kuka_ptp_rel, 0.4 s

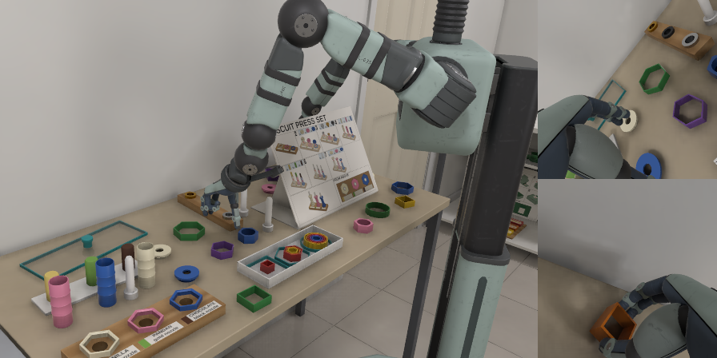R joints 91 48 15 69 21 15 10, 454 -579 20, 1 2 -100, 44 -90 -1, 30, tips 13 17 104, 19 61 106, 5 60 105, -8 34 51. L joints 121 14 -3 109 -22 16 -46, 500 194 147, -1 -1 -100, -86 51 0, 81, tips 12 9 104, 20 -87 105, 5 -88 105, -8 -34 55. Torso joints 805. Base. Camera 209 1227 681, 17 -91 -38, -98 -20 5

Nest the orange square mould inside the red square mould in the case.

R: PTP_REL {A1 7.67, A2 2.09, A3 -2.44, A4 5.44, A5 2.44, A6 0.81, A7 -1.78}
R: GRIP(15.4)
R: SET_ring({ring_x 0.0, ring_y 1.0, ring_z -3.3})
